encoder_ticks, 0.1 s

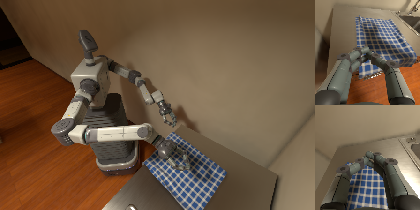R joints 58 94 -47 86 -137 43 -25, 602 -773 1122, 70 -60 -40, -69 -70 -16, 0, tips 0 -5 145, 12 4 146, -12 3 146. L joints 75 -20 -84 57 49 -30 117, 601 -418 1010, 35 -81 -48, -88 -45 12, 0, tips 0 5 144, 12 -4 146, -12 -3 146. Torso joints 261. Camera 480 -1094 1747, 3 77 -63, 99 -8 -6
2704,3114,1508,3029,491,2539,1761,0,0,-5,145,12,4,146,-12,3,146,2904,1822,1095,2698,2611,1710,3377,0,0,5,144,12,-4,146,-12,-3,146,261

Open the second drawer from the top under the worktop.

2703,3118,1507,3032,498,2535,1761,0,0,-3,144,12,2,146,-12,2,145,2902,1824,1094,2701,2603,1711,3381,0,0,3,144,12,-3,146,-12,-2,146,261
